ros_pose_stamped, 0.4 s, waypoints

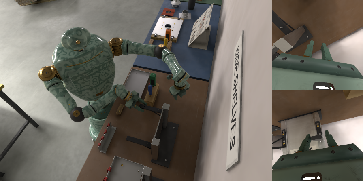R 465 204 189, 60 51 -62, -64 76 1, 48. L 567 405 275, -3 7 -100, 7 99 7, 28. Base. Camera 1061 -112 1273, -55 25 -80, 51 86 -7
right_pose: {position: {x: 0.4652, y: 0.2036, z: 0.1893}, orientation: {x: -0.308, y: 0.846, z: 0.153, w: 0.408}}
right_gripper: {position: 0.0483}
left_pose: {position: {x: 0.5675, y: 0.4047, z: 0.2751}, orientation: {x: -0.036, y: -0.999, z: -0.036, w: 0.015}}
left_gripper: {position: 0.0277}
base: {forward: 0.0000, left: 0.0000, turn_left: 0.000}

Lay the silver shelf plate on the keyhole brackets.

right_pose: {position: {x: 0.4410, y: 0.1820, z: 0.2015}, orientation: {x: -0.289, y: 0.859, z: 0.144, w: 0.397}}
right_gripper: {position: 0.0295}
left_pose: {position: {x: 0.5641, y: 0.4051, z: 0.2714}, orientation: {x: -0.034, y: -0.999, z: -0.031, w: 0.010}}
base: {forward: -0.0001, left: -0.0001, turn_left: 0.000}
